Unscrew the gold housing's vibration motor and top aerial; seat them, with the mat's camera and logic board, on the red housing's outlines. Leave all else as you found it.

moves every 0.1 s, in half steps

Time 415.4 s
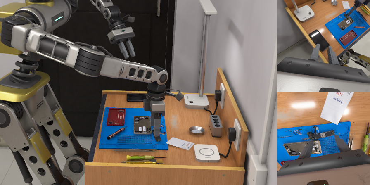C523 R523694635500600500513500401071e467615597 L498657738541579454425500434028e429583810

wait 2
R503502501501500496500
R503506501501500491500
R504512501500498485500
R507514502500498481500
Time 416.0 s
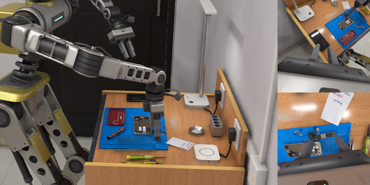C523 R523696635506600500513499401071e466615595 L498657738541579454425500434028e429583810

R509514501500498479500
R506512500499498484500
R503512501499498490500
R501512502500500494500
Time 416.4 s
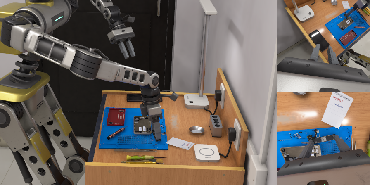C523 R525698636518598500514497401071e464616593 L498657738541579454425500434028e429583810

R502512499
R502510499
R500506500
hold
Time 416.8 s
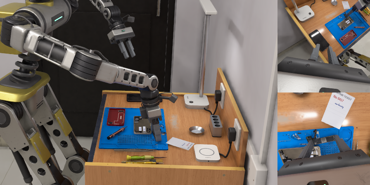C523 R525700636519598500514497401071e464617593 L498657738541579454425500434028e429583810

hold
hold
hold
hold
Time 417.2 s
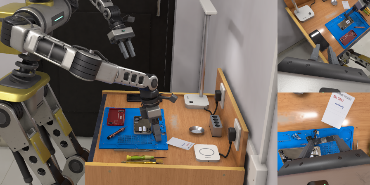C523 R525700636520598500514497401071e464617593 L498657738541579454425500434028e429583810

R500502500500500500497
hold
hold
R500502500500500500497
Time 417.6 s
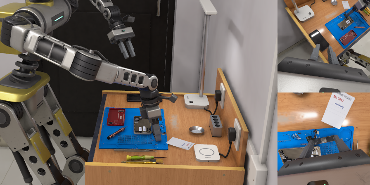C523 R525700636520598500514497401068e464617593 L498657738541579454425500434028e429583810

hold
R500502500500500500497
hold
hold
R500502500500500500496
R500502500500500500508
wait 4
R500498500500500500509
